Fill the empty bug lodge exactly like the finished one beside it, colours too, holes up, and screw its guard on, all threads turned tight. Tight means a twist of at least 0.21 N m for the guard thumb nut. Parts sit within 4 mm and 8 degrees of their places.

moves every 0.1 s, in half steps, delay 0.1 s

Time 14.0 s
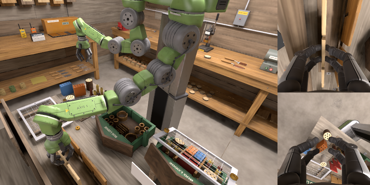C535 R402629540501600500599499487025t518479646i518521647m482521647r482480647e470586509 L425663353499600500568500573002t518508646i518490646m482490646r482508646e495595388

L520398519
L541416538503500500500
L563448562
L576478577
L582496582
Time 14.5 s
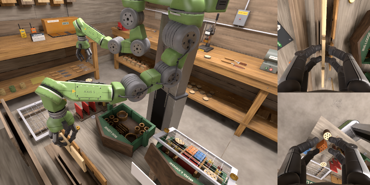C535 R402629540501600500599499487025t518479646i518521647m482521647r482480647e470586509 L433640361498600501568501573002t518508646i518490646m482490646r482508646e503592393

L583500584
L582500582503500500500e582518547
L580502584e585518544
L579502582
L582502582
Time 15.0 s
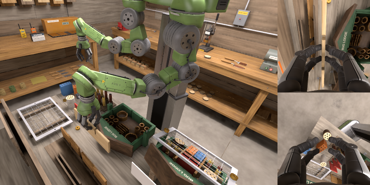C535 R403629540501600500599499486025t518479646i518521647m482521647r482480647e470586509 L454639383497600501569502573002t518508646i518490646m482490646r482508646e526598407

L583502584504500499500
L583500584
L582500582e589494516
Re500500500 L582502582e585506506
L582504582
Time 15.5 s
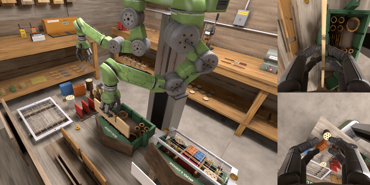C535 R403629540501600500599499486025t518479646i518521647m482521647r482480647e470586509 L474639405496600502569501573002t518508646i518490646m482490646r482508646e550597415

L579510579504500499500
L564532563
L546556544
L525556524
L510542507
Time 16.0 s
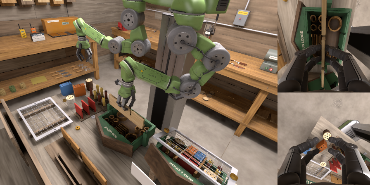C535 R403629540501600500599499487025t518479646i518521647m482521647r482480647e470586509 L492646423496600503568500573002t518508646i518490646m482490646r482508646e569598411

L503522500
hold
hold
Lt500477486i500535476r500467478
hold
hold
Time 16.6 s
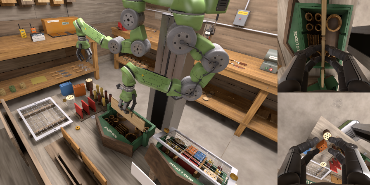C535 R403629540501600500599499486025t518479646i518521647m482521647r482480647e470586509 L493652424497600503568500573002t518508646i518490646m482490646r482508646e570600410

L501504501499500501500
L501510501497502503500
L503514500498502504500
L503514500
L503514500499500501500
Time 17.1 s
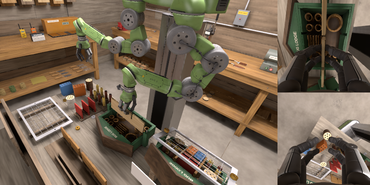C535 R402629540501600500599499487025t518479646i518521647m482521647r482480647e470586509 L493654424495600502569502572002t518508646i518490646m482490646r482508646e571601410

L504516499
L507512496
L507506493
L504504496499500499500
L503506500497500497500
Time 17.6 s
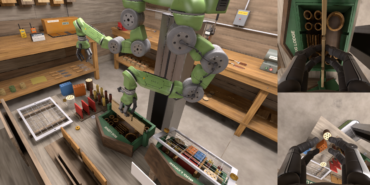C535 R403629540501600500599499487025t518479646i518521647m482521647r482480647e470586509 L494657423495600502569502572002t518508646i518490646m482490646r482508646e572602409

L500506503496500496500
L499506501496500496500
L497508503497500497500
L499510501
L501506501
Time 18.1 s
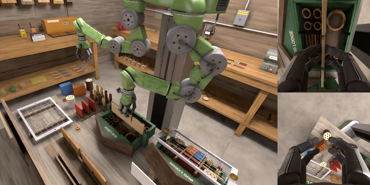C535 R402629540501600500599499486025t518479646i518521647m482521647r482480647e470586509 L493659424498600499569502572002t518508646i518490646m482490646r482508646e569603409

hold
hold
hold
L500514500
L500530500
L501546499
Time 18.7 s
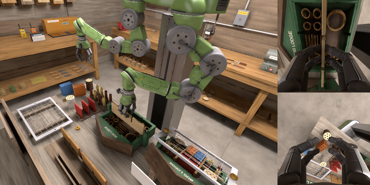C535 R403629540501600500599499487025t518479646i518521647m482521647r482480647e470586509 L493661424498600499569502572002t518508646i518490646m482490646r482508646e569603409

L501556499501500499500
L501548499
L501530499
L503514500
hold
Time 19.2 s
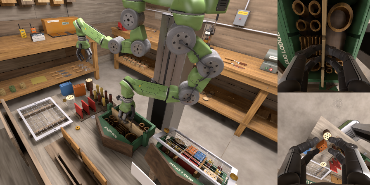C535 R402629540501600500599499487025t518479646i518521647m482521647r482480647e470586509 L493673424499600499569501572002t518508646i518490646m482490646r482508646e569607409

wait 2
L501500499t500488494i500520490m500519491r500482491
Lt500501500i500501500m500501500r500499500
Li500499500m500499500r500501500
Lt500501500i500499500m500499500r500501500
Lt500501499i500499499m500499499r500501499
Lt500502499i500498499m500498499r500502499
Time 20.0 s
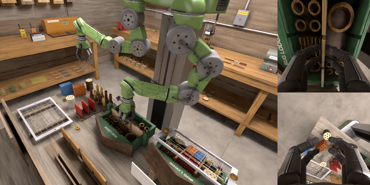C535 R403629540501600500599499487025t518479646i518521647m482521647r482480647e470586509 L493673424499600499569501572007t518511646i518488646m482488646r482511646e569607409

Lt500503500i500496500m500496500r500503500
Li500497500m500497500
Lt500503501r500503501
Lm500499501
Li500500501r500502501
Lt500501500r500502500
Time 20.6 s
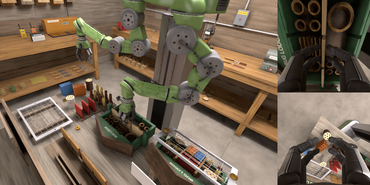C535 R403629540501600500599499487025t518479646i518521647m482521647r482480647e470586509 L493673424499600499569501572015t518515646i518484646m482484646r482515647e569607409

L501492499t500501500e499506499
L501480499
L500460500500506500500
L499436499500518500500i500499500
L480426502500534500500
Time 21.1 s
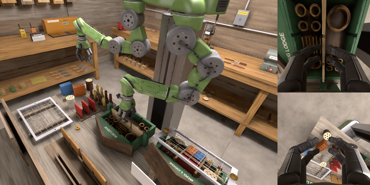C535 R403629540501600500599499487025t518479646i518521647m482521647r482480647e470586509 L492667424499600499572501570016t518516646i518484647m482484647r482516646e569607409

L445430508499550499500
L412452516499558499500t500506500i500494500m500494500r500505500
L389478521500560500500t500511500i500489500m500489500r500511500
L377494526501562499500t500516500i500485500m500484500r500516500
L374498526500562500500t500517500i500483500m500482500r500518500
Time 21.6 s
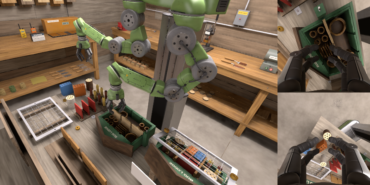C535 R403629540500600500599500487025t518479646i518521647m482521647r482480647e470587509 L472655427499600499596501529032t518524646i518476647m482477647r482523647e551606413

L374498529500560500500t500517500i500482500m500482500r500518500
L376500531501560501500t500517500i500481500m500482500r500519500
L377498532501562501500t500515500i500483500m500484500r500516500
L380500532500562503500
L378500534500562503500
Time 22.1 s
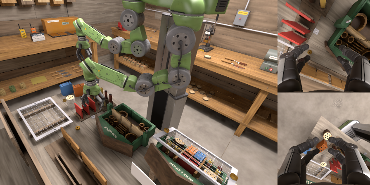C535 R402629540500600500599500487025t518479646i518521647m482521647r482480647e470587509 L438655435501600500596499472085t518551647i518450647m482450647r482550647e516605420

L377500535501560504500
L390512531501552504500
L414534525500540503500
L447546516500524503500
L477540508501510504500
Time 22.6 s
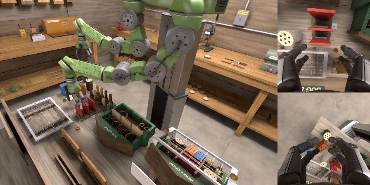C535 R402629540501600500599499487025t518479646i518521647m482521647r482480647e470587509 L410659443502600499574498432090t518553647i518447647m482447647r482553647e487594427

L497528500
hold
L504504499
hold
hold
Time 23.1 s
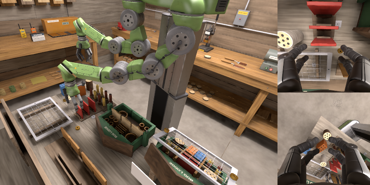C535 R403629540500600500599500486025t518479646i518521647m482521647r482480647e470586509 L409664444500600500572500431090t518553647i518447647m482447647r482553647e484594427

hold
hold
hold
hold
hold
hold
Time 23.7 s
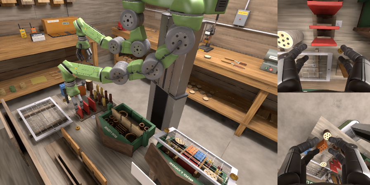C535 R402629540501600500599499487025t518479646i518521647m482521647r482480647e470586509 L408664444500600500572500431090t518553647i518447647m482447647r482553647e484594427

hold
L503512500e493482501
L501524499e491482502
L501528499
L504530499
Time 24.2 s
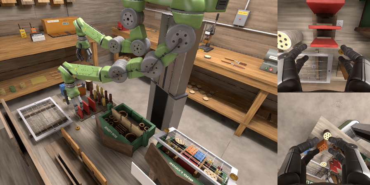C535 R402629540501600500599499486025t518479646i518521647m482521647r482480647e470586509 L408668444500600500572500431090t518553647i518447647m482447647r482553647e483591428

L501516499500498500500
hold
hold
Lt500493500i500501500m500502500r500498500
Lt500488500i500507500m500507500r500492500
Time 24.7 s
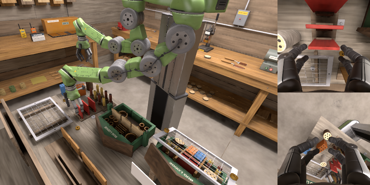C535 R402629540501600500599499486025t518479646i518521647m482521647r482480647e470586509 L408671444500600500573500432090t518553647i518447647m482447647r482553647e482591428

Lt500487500i500511500m500511500r500488500
Lt500492500i500511500m500511500r500488500
Lt500507500i500498500m500511500r500488500
Lt500503500i500505500m500503500r500496500
Lt500494499i500515499m500512498r500489498
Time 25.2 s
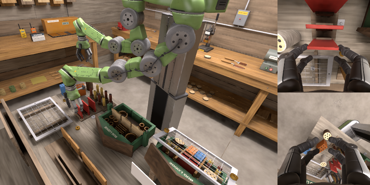C535 R402629540501600500599499486025t518479646i518521647m482521647r482480647e470586509 L408671444500600500573500431080t518547647i518451647m482461647r482537647e482592428

Lt500480497i500530495m500524494r500477494
Lt500478497i500531495m500525494r500475494
Lt500475496i500533493m500520494r500480494
Lm500510498r500490498
Li500534494m500504500r500496500
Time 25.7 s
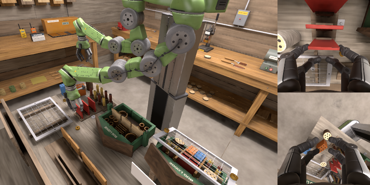C535 R402629540501600500599499486025t518479646i518521647m482521647r482480647e470586509 L408671444500600500573500431074t518545646i518455647m482488640r482511640e482592428

Lm500500501r500500501
L503496500
L503484500
L503468500
L504448499501502501500
L506428500
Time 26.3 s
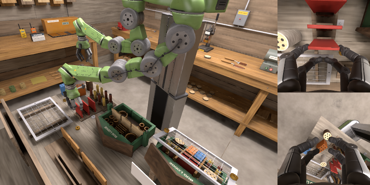C535 R402629540501600500599499487025t518479646i518521647m482521647r482480647e470586509 L408668444500600500573500431074t518545646i518455647m482490641r482509641e482591428

L504408499e503484500
L506396497e500480500
L523398492
L546410485
L575444475
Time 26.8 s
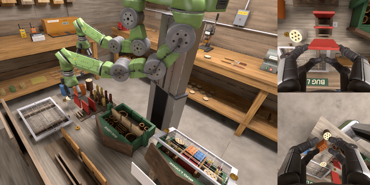C535 R402629540501600500599499486025t518479646i518521647m482521647r482480647e470586509 L410645443499600501572501431074t518545646i518455647m482489641r482510641e486589427

L596472466
L608492463
L608498463
L608502463
L608502463
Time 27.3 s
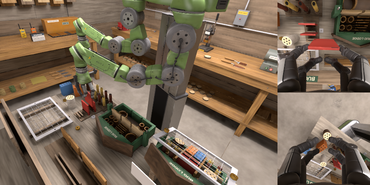C535 R403629540501600500599499486025t518479646i518521647m482521647r482480647e470586509 L433637435498600501572502431074t518545646i518455647m482489641r482510641e507595421

L608502463
L606502464
L606502464
L608502463
L609502462
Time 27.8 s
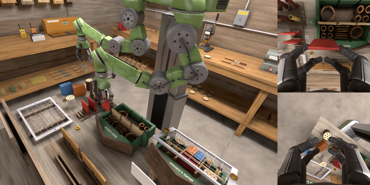C535 R402629540501600500599499486025t518479646i518521647m482521647r482480647e470586509 L461637426498600501572502431074t518545646i518455647m482489641r482510641e534598415

L605508463
L589530469
L569558477
L539578486
L514582495
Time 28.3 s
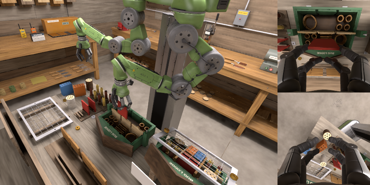C535 R403629540501600500599499486025t518479646i518521647m482521647r482480647e470586509 L484643417499600501572501431074t518545646i518455647m482489641r482510641e559601413

L503564500
L501542499
Re500498500 L501520499e501518499
hold
L503498500499500501500
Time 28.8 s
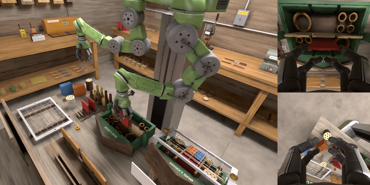C535 R402629540501600500599499487025t518479646i518521647m482521647r482480647e470586509 L486658417500600500572500431074t518545646i518455647m482489641r482510641e562607413

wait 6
L501500499
hold
hold
hold
L501506499
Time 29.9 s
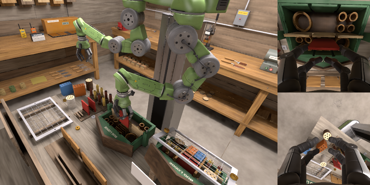C535 R403629540501600500599499486025t518479646i518521647m482521647r482480647e470586509 L486658417499600500572500431074t518545646i518455647m482489641r482510641e562608413

L501514499500498500500
L501518499
L503516500
L503516500
L501516499500500500500
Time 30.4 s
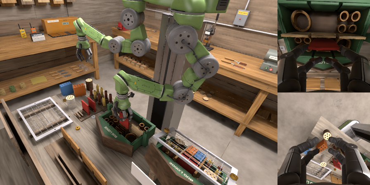C535 R402629540501600500599499487025t518479646i518521647m482521647r482480647e470586509 L486661417500600500573500432074t518545646i518455647m482489641r482510641e562609413

L501514499
L501512501
hold
L501502499
L503500497
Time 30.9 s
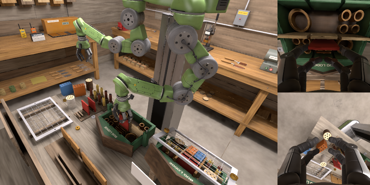C535 R402629540501600500599499487025t518479646i518521647m482521647r482480647e470586509 L486665417500600500573500432074t518545646i518455647m482489641r482510641e562610413

hold
hold
hold
L503512500
L501526499
L501530499
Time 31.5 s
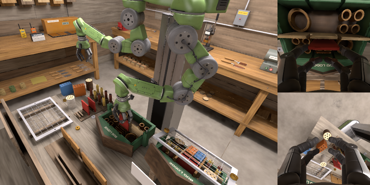C535 R403629540501600500599499487025t518479646i518521647m482521647r482480647e470586509 L486666417500600500573500431074t518545646i518455647m482489641r482510641e563610413

L501524499
L503514500500500500500
hold
hold
hold
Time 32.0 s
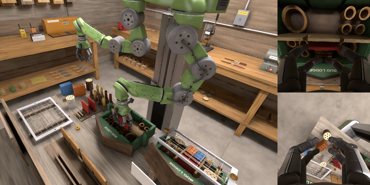C535 R403629540501600500599499487025t518479646i518521647m482521647r482480647e470586509 L486671417500600500573500432074t518545646i518455647m482489641r482510641e563612413

Lt500488499i500518498
L501500499t500499500i500500501
Lt500501500i500499500m500499500r500501500
Lt500502500i500499500m500498500r500502500
Lt500502500i500499500m500497500r500503500
Lt500502500i500498500m500496500r500504500
Lt500507500i500492500m500483503r500517503
Lt500510500i500489500m500472505r500528505
Lt500507500i500493500m500469505r500532505
